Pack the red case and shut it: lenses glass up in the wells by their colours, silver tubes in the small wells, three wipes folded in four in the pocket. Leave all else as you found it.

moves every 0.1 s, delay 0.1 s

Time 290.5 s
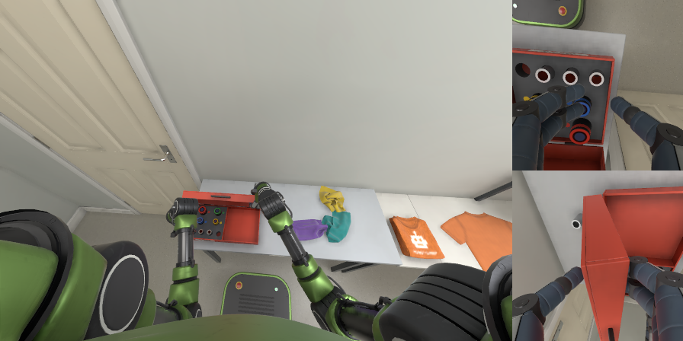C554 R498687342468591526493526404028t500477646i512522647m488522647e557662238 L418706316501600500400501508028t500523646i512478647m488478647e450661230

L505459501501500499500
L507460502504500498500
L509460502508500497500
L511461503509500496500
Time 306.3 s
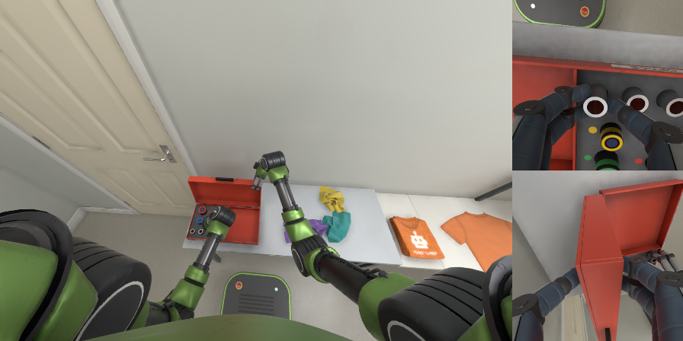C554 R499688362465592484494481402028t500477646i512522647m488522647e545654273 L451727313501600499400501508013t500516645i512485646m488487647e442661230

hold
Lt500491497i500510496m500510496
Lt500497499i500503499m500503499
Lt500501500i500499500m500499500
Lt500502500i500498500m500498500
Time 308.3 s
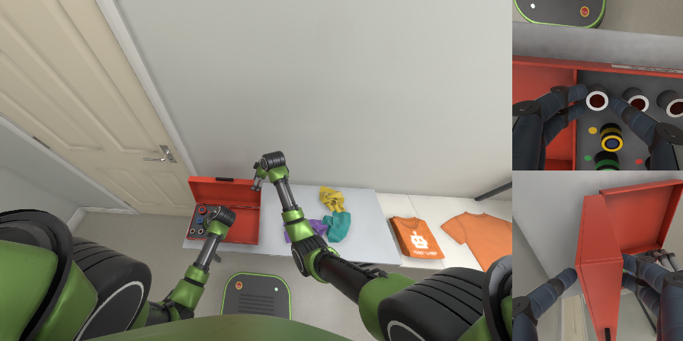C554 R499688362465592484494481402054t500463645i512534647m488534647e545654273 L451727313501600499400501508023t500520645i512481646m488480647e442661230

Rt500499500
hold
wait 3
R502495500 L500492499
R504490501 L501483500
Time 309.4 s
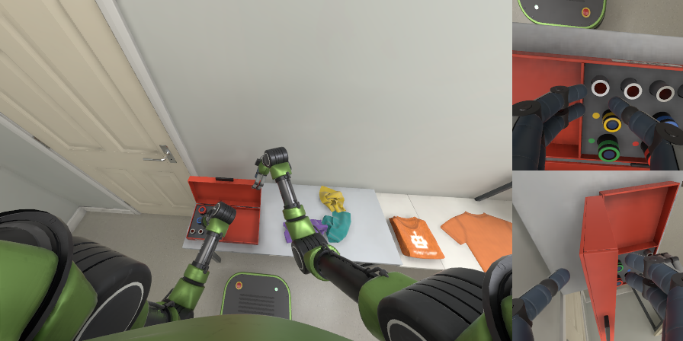C554 R502681363465592484494481402060t500461645i512537647m488538647e545653276 L453716314501600499401501511023t500520645i512481646m488480647e441661231

R524483494502501497500 L509489501500518500500
R527490488505502494500 L509493501501520500500
R529499484506502492500 L509494501501521500500
R529504482506502492500 L510494502501521500500
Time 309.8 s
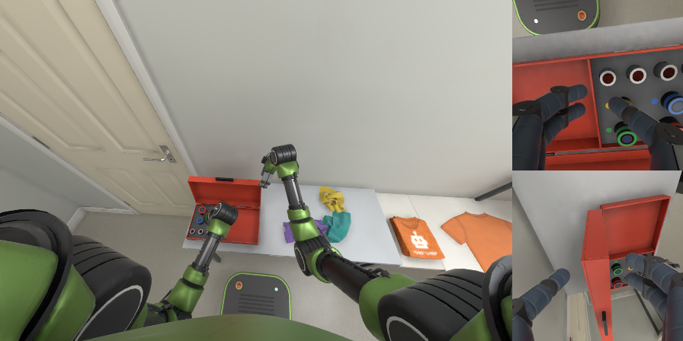C554 R512677360470595489491486401060t500461645i512537647m488538647e548655271 L456713314501600500406501534023t500520645i512481646m488480647e440660229

R529507482506502493500 L510494502500521500500
R529509482505502493500 L511495502500520500500
R527511482505502493500 L512495502500520500500
R525513481505501493500 L512495503501521499500
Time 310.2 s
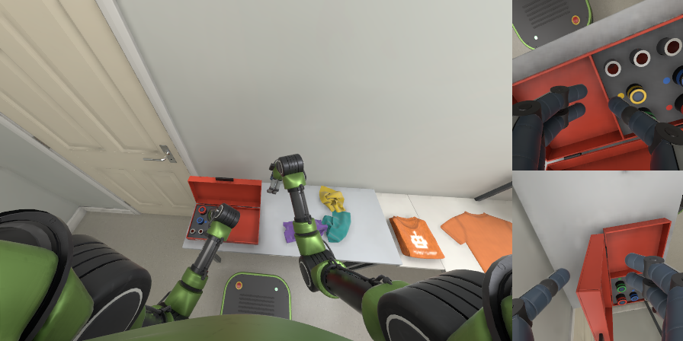C554 R522680354478597497487494401060t500461645i512537647m488538647e551659261 L460711316500600499417501556023t500520645i512481646m488480647e438660228

R523516480504501493500 L512495503501521499500
R520519480503501493500 L512496502501521500500
R516523480501500494500 L513495502500520500500
R513525481500500494500 L512495502500520500500
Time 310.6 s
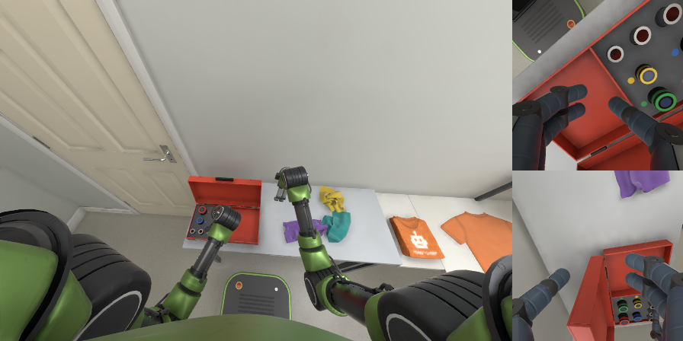C554 R530687347486599501486499401060t500461645i512537647m488538647e554661251 L465710317500600499435501576023t500520645i512481646m488480647e437660227

R511527481500500494500 L512495503500520499500
R510527481500500494500 L512496503501521499500
R510527481500500494500 L512496503501521499500
R509527482499500494500 L512495502501520500500
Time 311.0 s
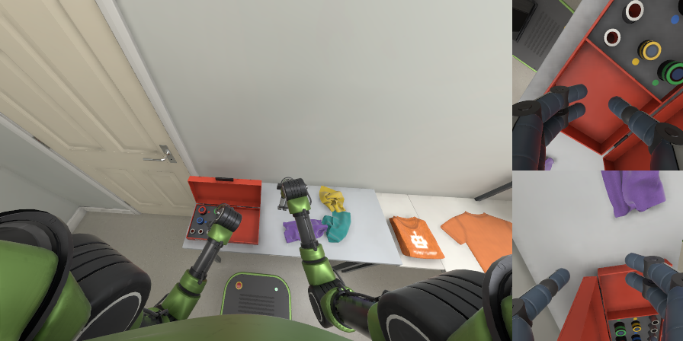C554 R533696342492600500486499401060t500461645i512537647m488538647e555662244 L468708318501600499454501589023t500520645i512481646m488480647e437660227

R508525483499500495500 L511495502500518500500
R507521485500500496500 L510496502500516500500
R506516489500500497500 L507497501500512500500
R504511492500500498500 L505498500501509499500
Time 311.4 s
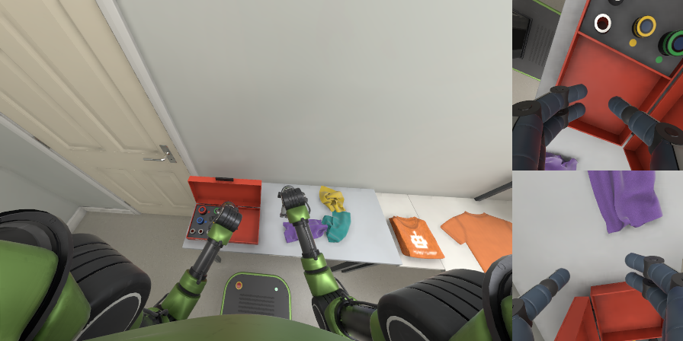C553 R537700343499600499487499401060t500461645i512537647m488538647e558657244 L473702326500600499475501597023t500520645i512481646m488480647e438654234

R502506495
R501502497500500499500
L500499499500500500500
hold
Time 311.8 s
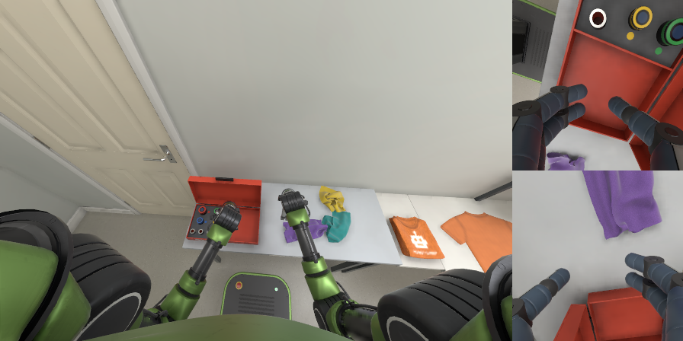C553 R538701342500600499487499401060t500461645i512537647m488538647e559657243 L474701326501600500479500598023t500520645i512481646m488480647e438654233

hold
hold
L500500499 B500495500
B500486500
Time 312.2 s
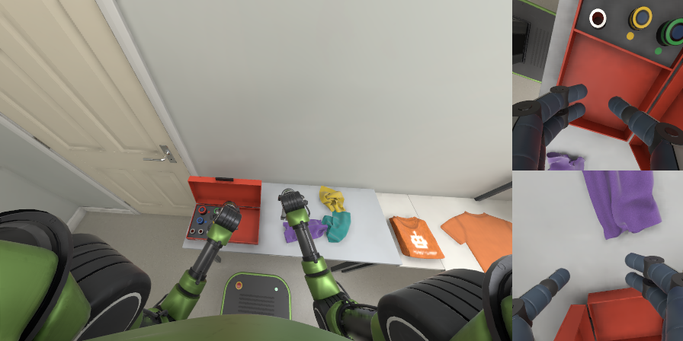C554 R537707335500600499486499401060t500461645i512537647m488538647e558662235 L474707319501600500480500598023t500520645i512481646m488480647e437660226

B500475500
B501465500
B501456500
B501449500
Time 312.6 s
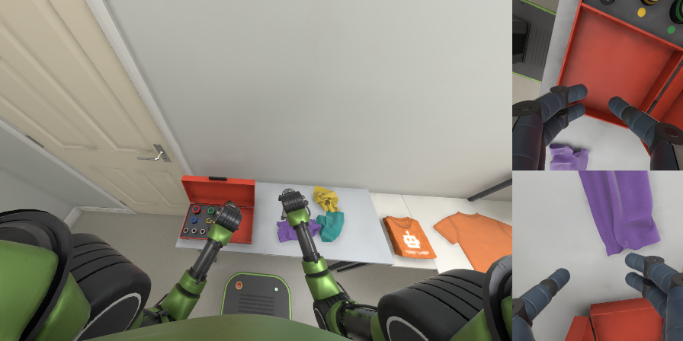C554 R546704335500600499484499401060t500461645i512537647m488538647e565659234 L482704320501600500481500598023t500520645i512481646m488480647e443657228

B501443500
B501439500
B501436500
B501435500
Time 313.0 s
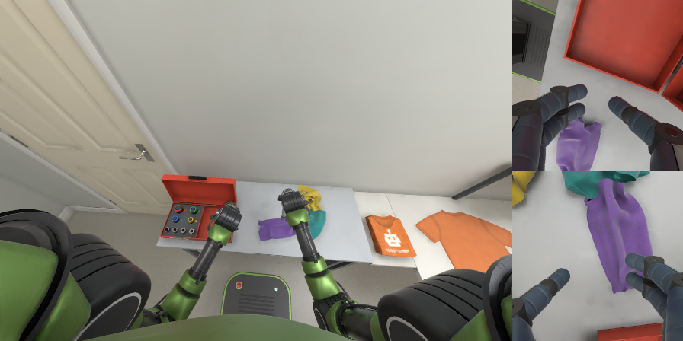C554 R544708332500600499487499401060t500461645i512537647m488538647e565664233 L480708316501600500479500598023t500520645i512481646m488480647e444661223

B501435500
B501437500
B501440501
B501445501
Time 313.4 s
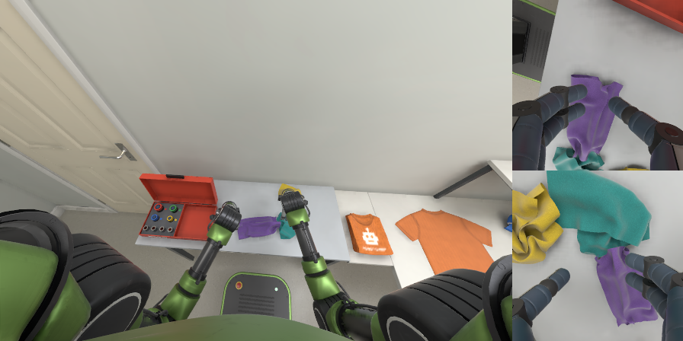C554 R542702337500600499486499401060t500461645i512537647m488538647e562658237 L478702321501600500480500598023t500520645i512481646m488480647e440655228

B501452500
B501461500
B501470500
B500479500
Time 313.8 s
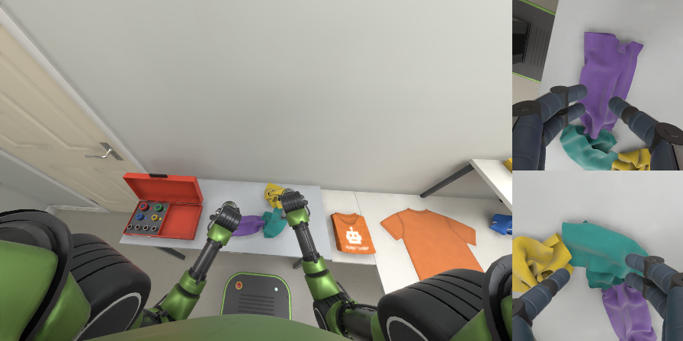C554 R539702336500600499486499401060t500461645i512537647m488538647e559658236 L475702320500600500479500598023t500520645i512481646m488480647e438655227

B500489500
hold
hold
hold
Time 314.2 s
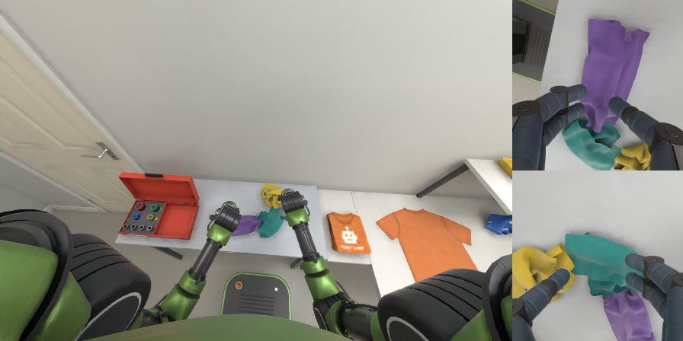C554 R535704336500600499488499401060t500461645i512537647m488538647e557660237 L471704320501600500478500598023t500520645i512481646m488480647e436657226

hold
hold
Lt500501500i500499500
L501501499500497500500t500509500i500491500m500491499
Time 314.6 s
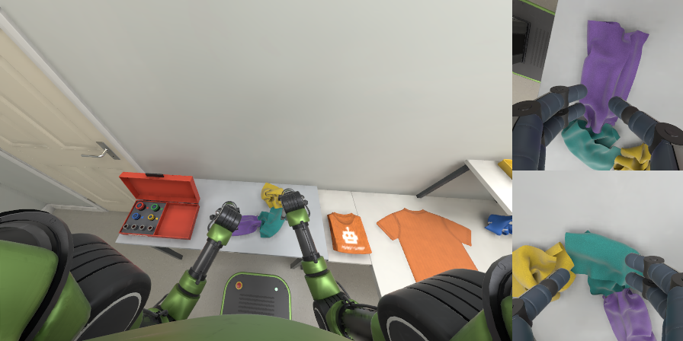C554 R538701335500600499486499401060t500461645i512537647m488538647e558657235 L474701319501600500479500598023t500521645i512480646m488480647e437654226

L500502500500494500500t500514500i500487500m500487499
L500505501500490500500m500489500
L501506502500487500500t500506500i500493500
L502507502500484500500
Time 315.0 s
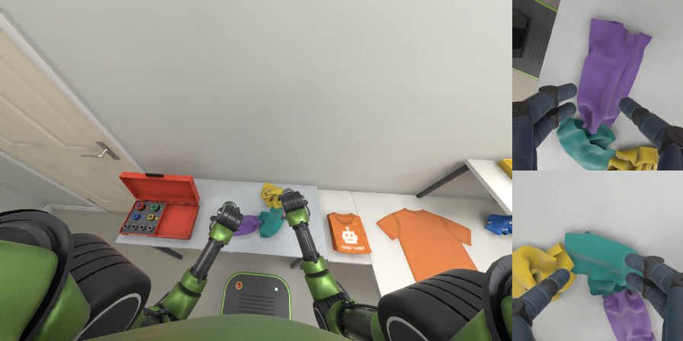C554 R537701335500600499487499401060t500461645i512537647m488538647e558657235 L473703319501600500471501596047t500533646i512469647m488469647e437654227

L502508502500481500500
L502509502500480500500
L502510502500480500500
L502509502500481501500
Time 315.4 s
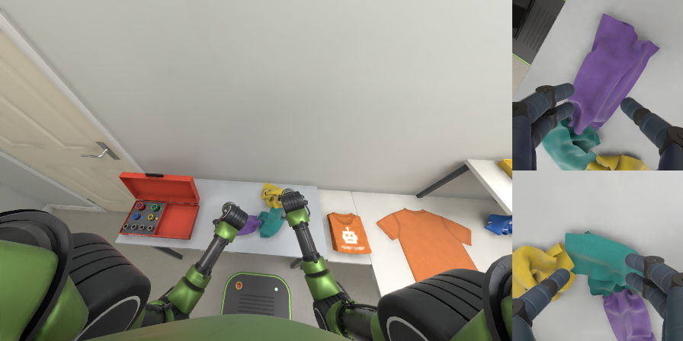C554 R537701335500600499486499401060t500461645i512537647m488538647e558657235 L474706321501600500447501585049t500534646i512467646m488468647e439655232

L501509502500481501500
L502509502500480500500
L502509502500480500500
L502509502500480500500
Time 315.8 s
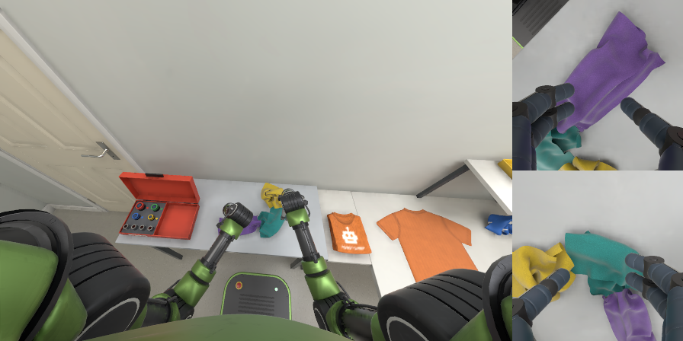C554 R537701335500600499486499401060t500461645i512537647m488538647e558657235 L475710321501600500428501569049t500534646i512467646m488468647e441656236

L502509502500480500500
L502510502500480500500
L502510502500481500500
L501510502499481500500
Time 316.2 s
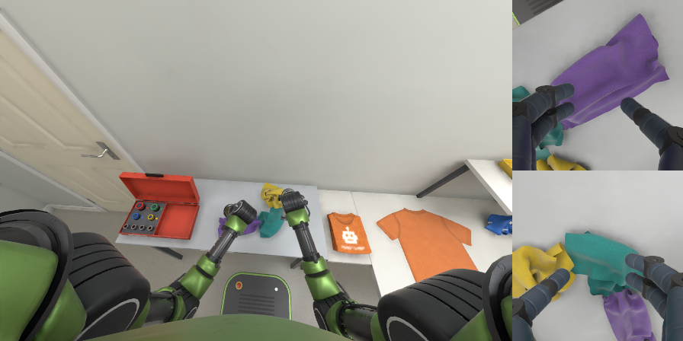C554 R537701335500600499486499401060t500461645i512537647m488538647e558657235 L475714322501600500413501550049t500534646i512467646m488468647e444657241

L502509503499481500500
L502509503500480500500
L502509503500480500500
L501509502500480500500
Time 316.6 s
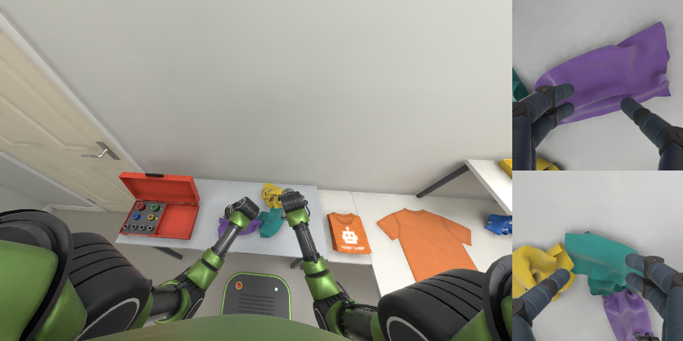C554 R537701334500600499486499401060t500461645i512537647m488538647e558657235 L476717324501600500404501527049t500534646i512467646m488468647e447657246

L501509502500481500500
L501509502499481500500
L502509502499481500500
L502509501500483500500
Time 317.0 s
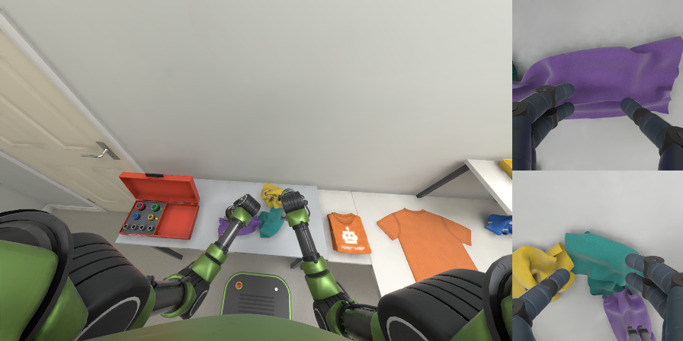C554 R537701334500600499486499401060t500461645i512537647m488538647e558657235 L477720325501600500400501506049t500534646i512467646m488468647e449657249

L501509501500486500500
L500510500500491500500
L500512500
hold
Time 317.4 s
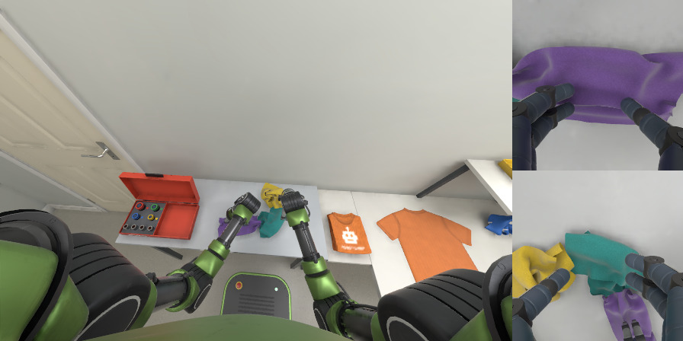C554 R537701334500600499486499401060t500461645i512537647m488538647e558657235 L477725325501600500401501490049t500534646i512467646m488468647e451656253

L500504499
hold
L500500499
hold
hold
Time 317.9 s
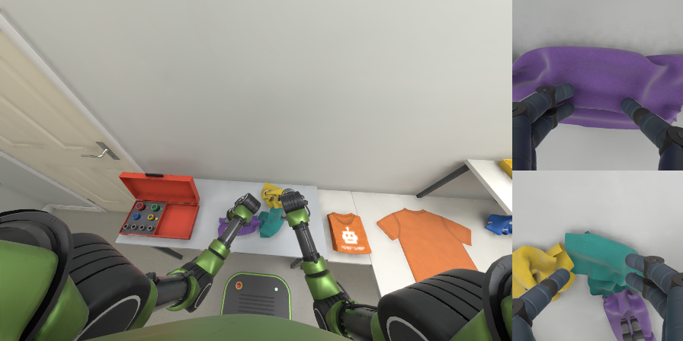C554 R537701334500600499486499401060t500461645i512537647m488538647e558657235 L477726325501600500401501490049t500534646i512467646m488468647e451656253

L500500499
L500501499
L500503499
L500504499
L500505499
L500505499
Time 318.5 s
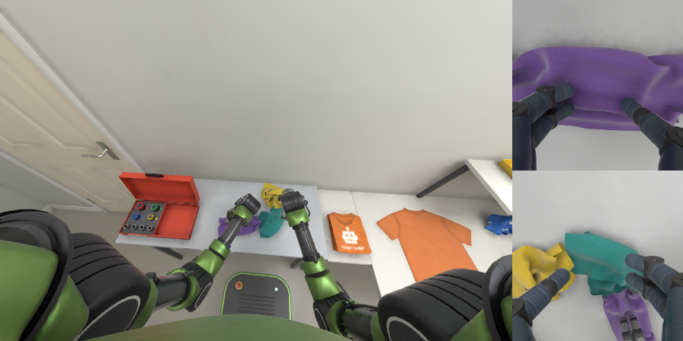C554 R537701334500600499486499401060t500461645i512537647m488538647e558657235 L477727325501600500401501490049t500534646i512467646m488468647e452656253

L500505500
L500505500
L500506499
L500506499
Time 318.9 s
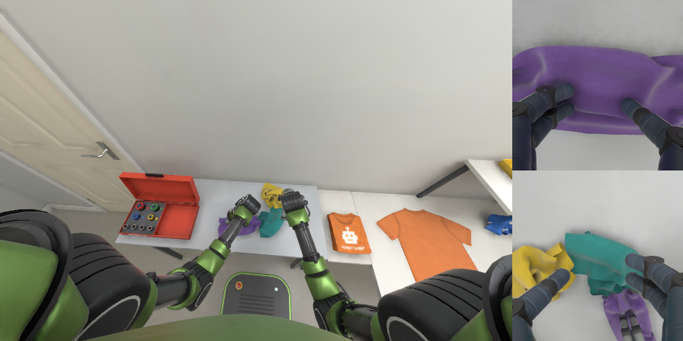C554 R537701334500600499486499401060t500461645i512537647m488538647e558657235 L477729325501600500401501490049t500534646i512467646m488468647e452656254

L500506499
L500505499
L499499499m500499500
L499499499
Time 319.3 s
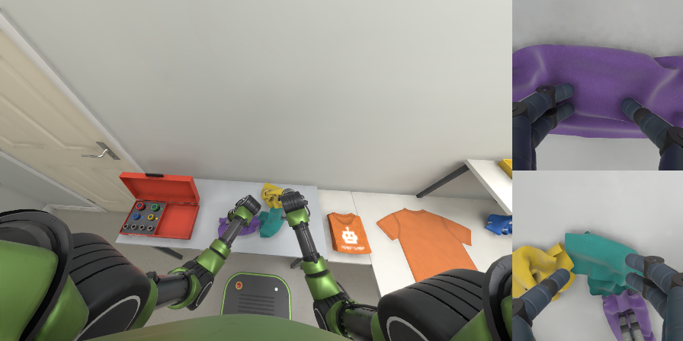C554 R537701334500600499487499401060t500461645i512537647m488538647e558657235 L477730326501600500401501490049t500534645i512467646m488468647e452656254

hold
hold
hold
Lt500501500
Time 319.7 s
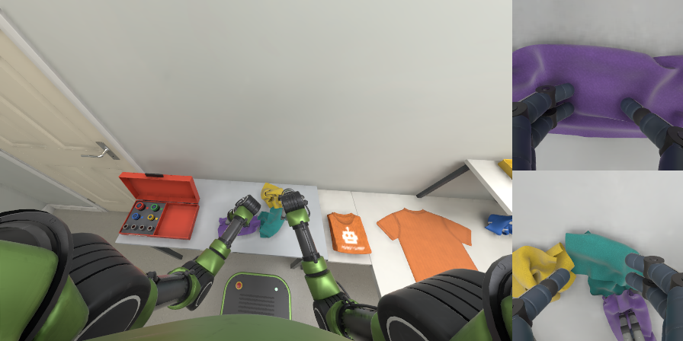C554 R537701334500600499486499401060t500461645i512537647m488538647e558657235 L477730325501600500401501490049t500534645i512467646m488467647e452656254

Lt500495500i500505500m500505500
L500501499
Lt500495500i500505500m500505500
L500502499t500495500i500505500m500505500
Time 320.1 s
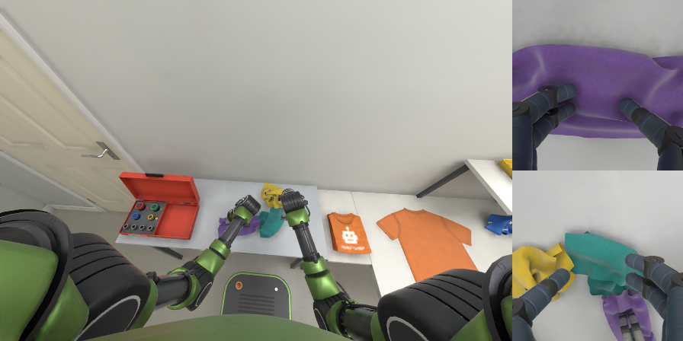C554 R537701334500600499487499401060t500461645i512537647m488538647e558657235 L477730325501600500401501490044t500531645i512470646m488470647e452656254

Lt500495500i500505500m500505500
L500501499t500495500i500505500m500505500
Lt500495500i500505500m500505500
Lt500495500i500505500m500505500
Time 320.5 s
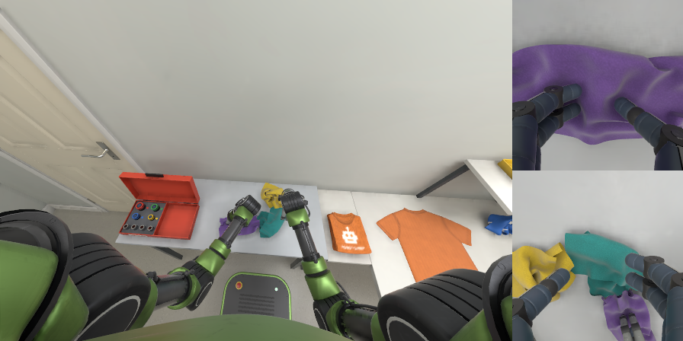C554 R537701335500600499486499401060t500461645i512537647m488538647e558657235 L477730325501600500401501490032t500525645i512476646m488476647e452656254

Lt500495500i500505500m500505500
Lt500496500i500505500m500505500
Lt500496500i500505500m500505500
Lt500496500i500505500m500505500
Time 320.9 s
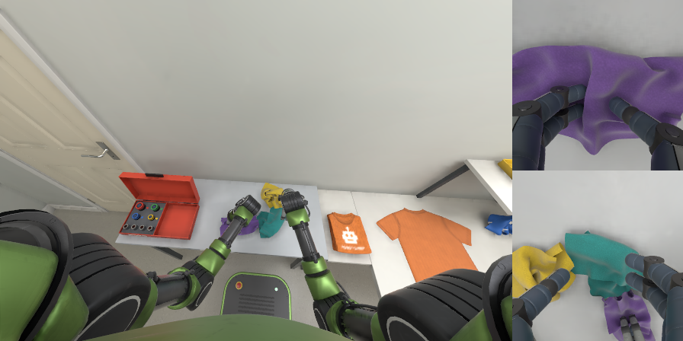C554 R537701334500600499486499401060t500461645i512537647m488538647e558657235 L477730325501600500401501490022t500520645i512481646m488481647e452656254

Lt500496500i500505500m500505500
Lt500496500i500505500m500505500
Lt500496500i500505500m500505500
Lt500496500i500505500m500505500
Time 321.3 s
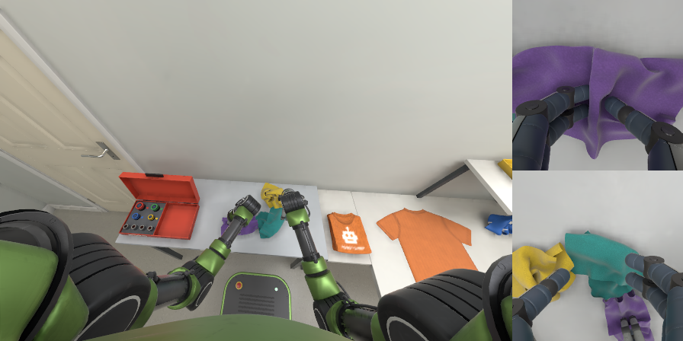C554 R537701334500600499486499401060t500461645i512537647m488538647e558657235 L477730325501600500401501490011t500515645i512488646m488487647e452656254

Lt500496500i500505500m500505500
Lt500496500i500505500m500505500
Lt500496500i500505500m500505500
Lt500496500i500505500m500505500
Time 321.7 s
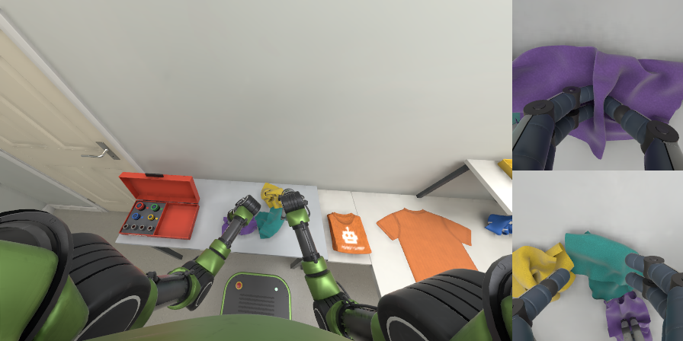C554 R537701334500600499486499401060t500461645i512537647m488538647e558657235 L477730325501600500401501490002t500511645i512492647m488492647e452656254

Lt500495500i500506500m500505500
Lt500500499i500506500m500506500
Lt500494498i500506498m500505498
Lt500485493i500512494m500512494
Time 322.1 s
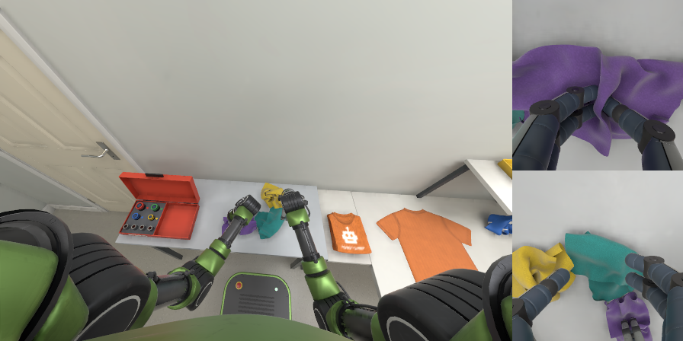C554 R537701335500600499486499401060t500461645i512537647m488538647e558657235 L477730326501600500401501490000t500512646i512495648m488495648e452656254

Lt500477489i500516491m500516491
Lt500476488i500517491m500517491
Li500517491m500517491
hold
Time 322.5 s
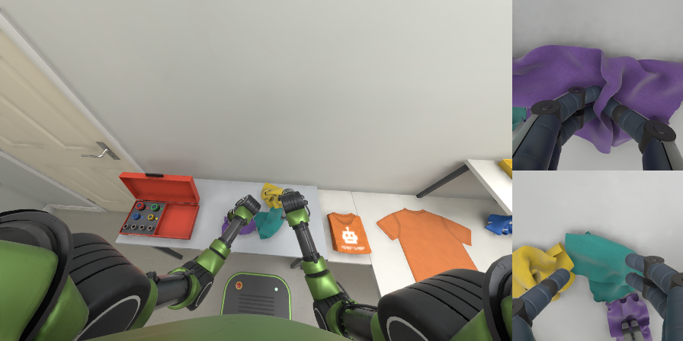C554 R537701334500600499487499401060t500461645i512537647m488538647e558657235 L477730325501600500401501490000t500510646i512496647m488496647e452656254

L500499499
L499496499500500499500
L499493499
L498488499501500497500
L498485499501500496500
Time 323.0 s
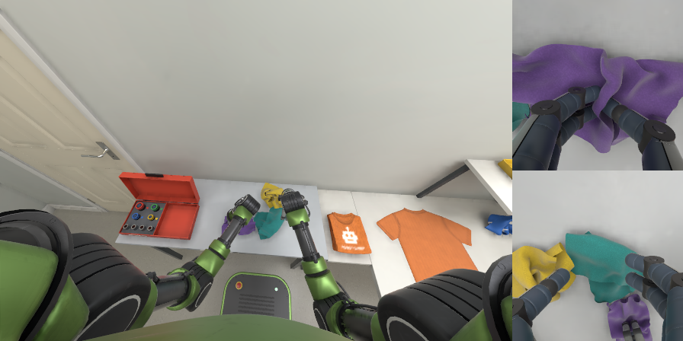C554 R537701334500600499486499401060t500461645i512537647m488538647e558657235 L477728325502600500401502490000t500510646i512496647m488496647e452656253

L498482499501500496500
L498481499500500496500
L498481499500500496500
L498482499500500496500
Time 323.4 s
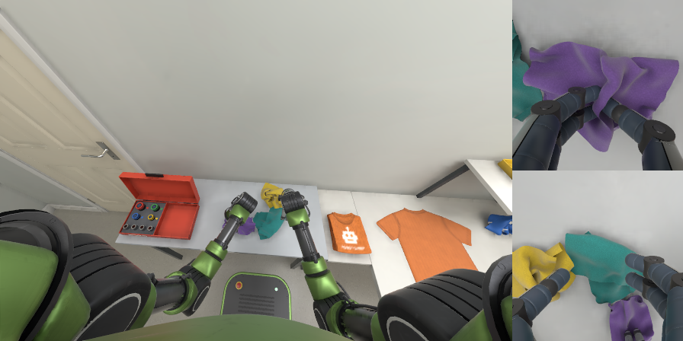C554 R537701334500600499487499401060t500461645i512537647m488538647e558657235 L476721325508600501401508490000t500510646i512496647m488496647e450657250

L499485500
L499488499500500498500
L499493499
hold
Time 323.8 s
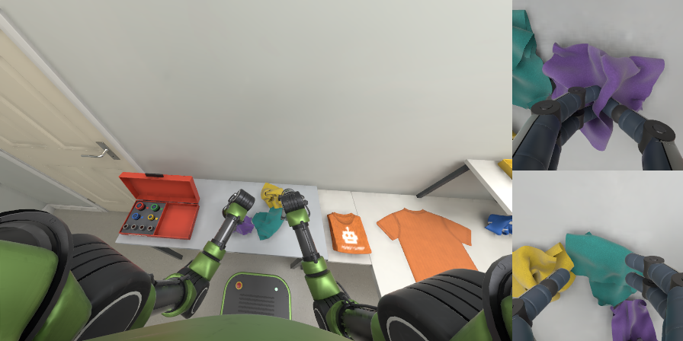C554 R537701334500600499486499401060t500461645i512537647m488538647e558657235 L476717325511599501401511490000t500510646i512496647m488496647e449657249

hold
hold
L499494500501500498500
L498488500501500495500
L497481499501500493500
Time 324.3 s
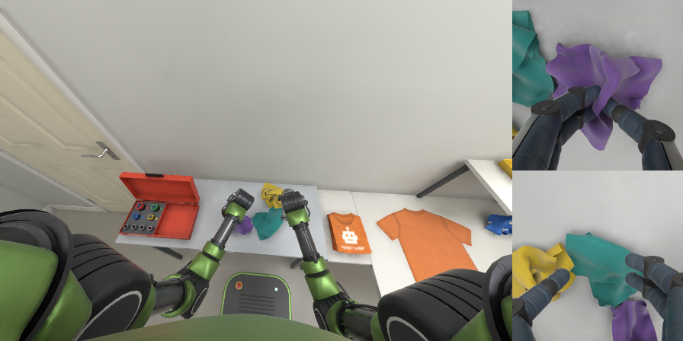C554 R537701334500600499486499401060t500461645i512537647m488538647e558657235 L476715325513599501401513490000t500510646i512496647m488496647e449657248

L496477499501500491500
L496474500501500490500
L495474500501500490500
L495474499501500490500
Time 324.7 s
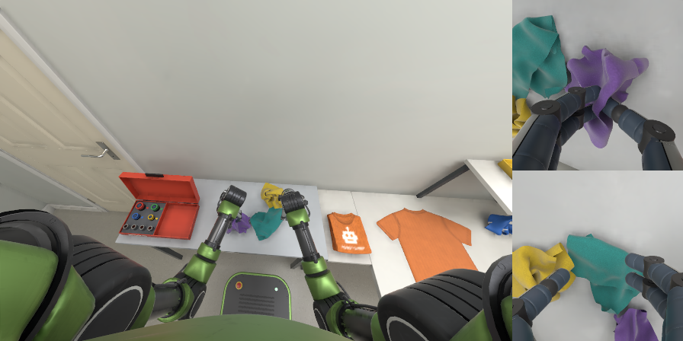C554 R537701334500600499486499401060t500461645i512537647m488538647e558657235 L475706326525597502404525490000t500510646i512496647m488496647e447657246

L494475499501500490500
L495479499501500492500
L496484500501500494500
L498490499
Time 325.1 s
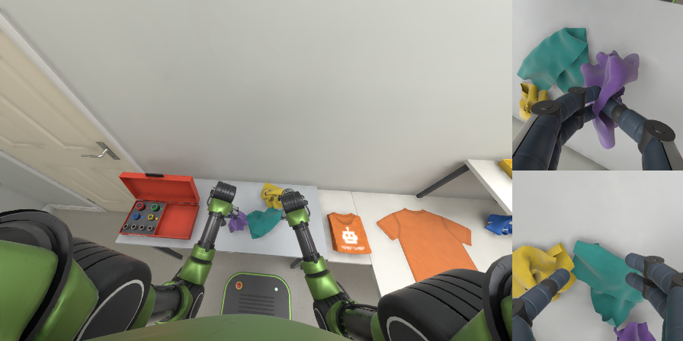C554 R537701334500600499486499401060t500461645i512537647m488538647e558657235 L473699326534594503407534490000t500510646i512496647m488496647e447657244

L499495499500500498500
hold
hold
hold
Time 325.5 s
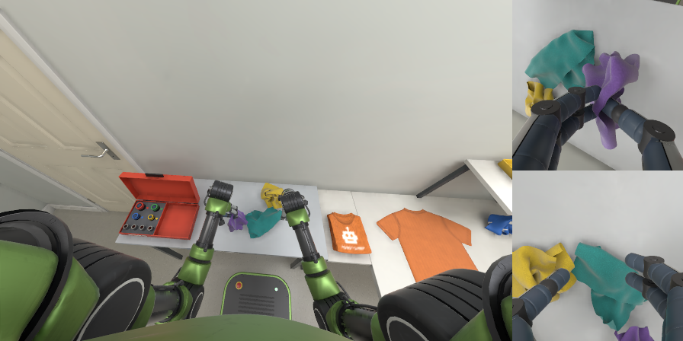C554 R537701334500600499486499401060t500461645i512537647m488538647e558657235 L473697326537593504407537490000t500510646i512496647m488496647e447657244

hold
hold
hold
L499503499
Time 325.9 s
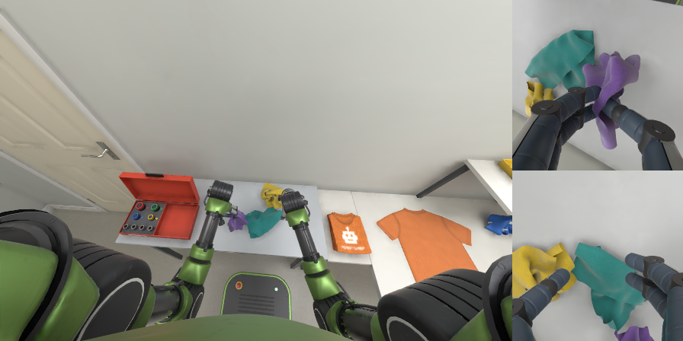C554 R537701334500600499486499401060t500461645i512537647m488538647e558657235 L473697326536593504407537490000t500510646i512496647m488496647e447657244

L497506499500501499500
L495511499500502498500
L492514499501502497500
L489516499501502496500
